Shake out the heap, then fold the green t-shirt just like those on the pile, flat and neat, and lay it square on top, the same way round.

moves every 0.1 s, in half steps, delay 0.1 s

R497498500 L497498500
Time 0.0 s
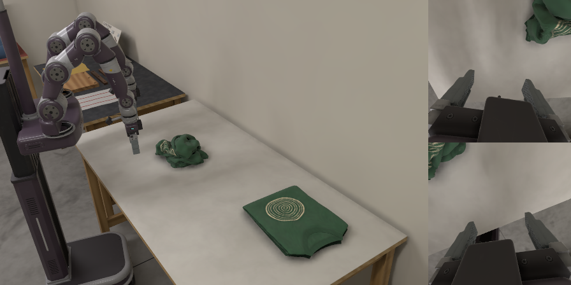C530 R397736649499600500530500405094e372614644 L383734735501600500530500405094e346617730

B500496503
B501486510
B503472520
B504459530
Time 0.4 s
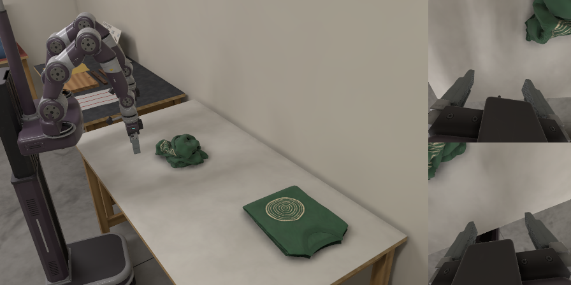C530 R400736648499600499533499406094e376614641 L383734733501600499533499406094e347617726

B505449537
B507442541
B507440544
B507441543
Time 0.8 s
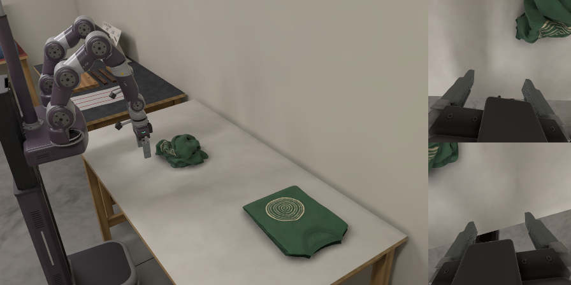C530 R413736637499600500544500410094e389614629 L386734719501600500544500410094e350617710

B506445540
B505453534
B504464527
B503477517
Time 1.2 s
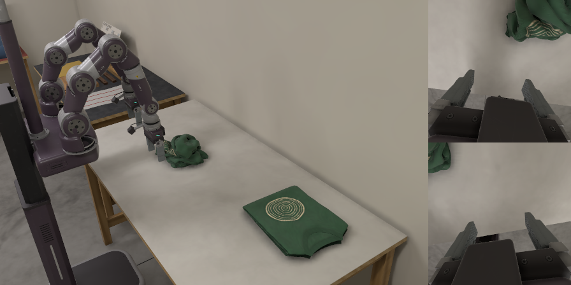C530 R426737630499600500553501415094e402614620 L390734709500600501553500415094e355617696

B501491507
hold
hold
hold
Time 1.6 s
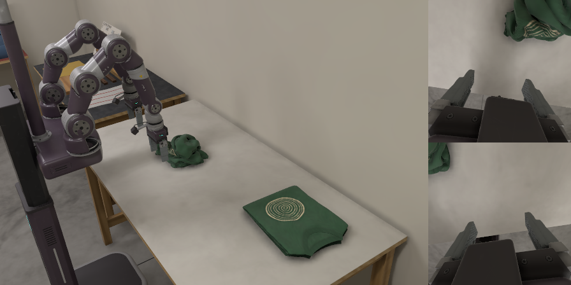C530 R426736631499600499555500416094e404614619 L390734710501600500554500416094e356617695

hold
hold
hold
hold
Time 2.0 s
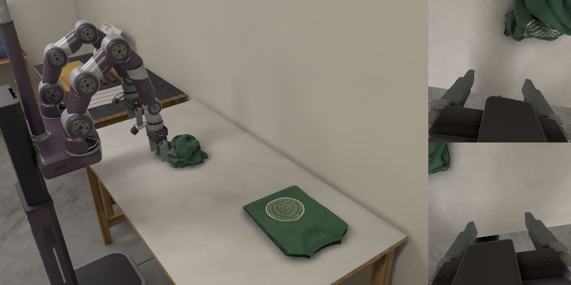C530 R427736630499600500555500416094e404614619 L390734709501600500554500416094e356617695

hold
R531488478500508494500 L509496498502502499500
R566476453502518490500 L523494493502502496500
R580472443504520489500 L529494491502502496500
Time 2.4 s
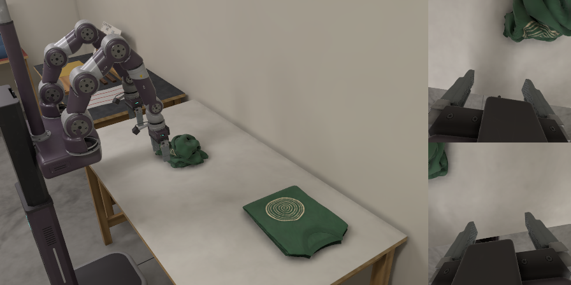C530 R433734626503600500549499413094e405613614 L393733708502600501553500415094e356618694

R580472443502520487500 L526494490503502497500
R579472444502522487500 L525494492503502497500
R579472444502522487500 L524494495502504496500
R579472444499520487500 L526494493
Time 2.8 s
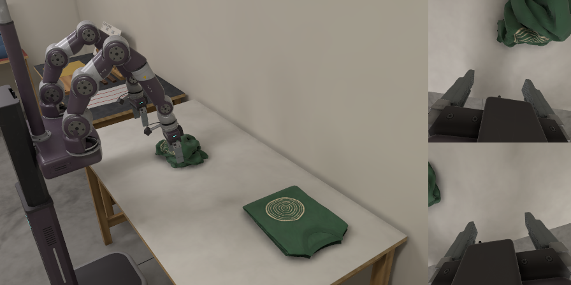C530 R453728613512599502533498406094e408612606 L400732706504600503551500414094e358618692

R579472444499520487500 L527494492502502496500
R579470444502520487500 L526494493502502496500
R579470444502520487500 L526494493502504496500
R579470444502522487500 L526494493502504496500
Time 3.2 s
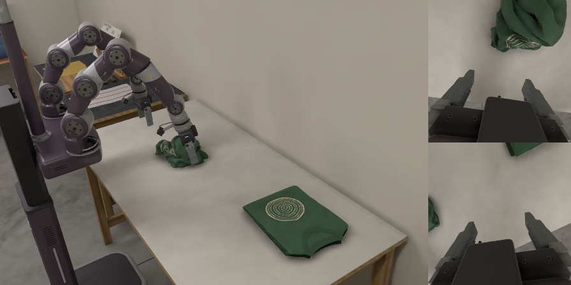C530 R469723602520598502520497402094e411614599 L405731705506600504550500413094e360619691

R579472444501522486500 L526494493502502496500
R579470444501522486500 L524494495502502496500
R576470444502520487500 L524494495502502496500
R576470444502520487500 L526494493502502496500
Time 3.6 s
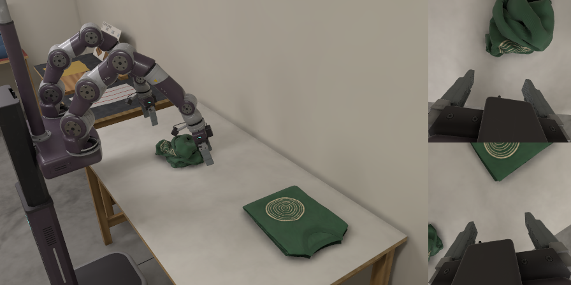C530 R486717590528596500504498400094e416617594 L411730703509599505548500413094e362620690

R576470444501520486500 L526494493502502496500
R577470446501522486500 L526494493502504496500
R573472450501520489500 L524494495502504496500
R543480467501512492500 L513494497
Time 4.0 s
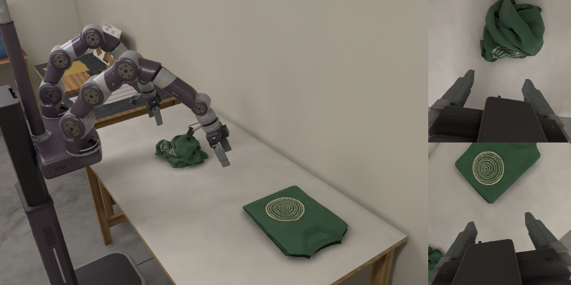C530 R503712579536593496489500401094e422623589 L418729702512599506546500411094e364622688

R514490488
hold
hold
hold
